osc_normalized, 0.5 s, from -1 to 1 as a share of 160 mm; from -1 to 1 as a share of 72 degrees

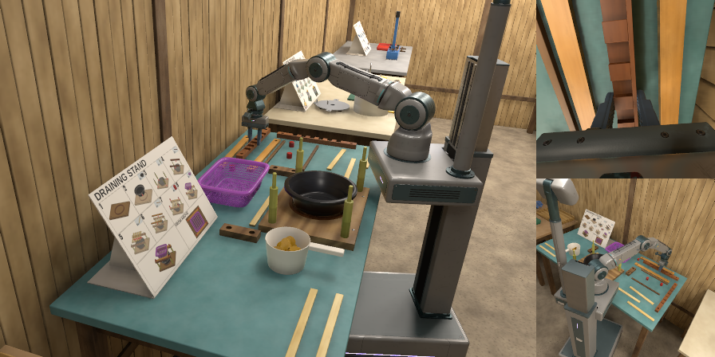R 623 -390 34, 0 0 -100, 96 -29 0, 30. Base. Camera 552 1534 771, 0 -90 -43, -100 -2 4

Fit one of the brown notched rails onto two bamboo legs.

[-0.165, 0.646, 0.484, 0.000, 0.000, 0.000, 1.00, 0.000, 0.000, 0.000]
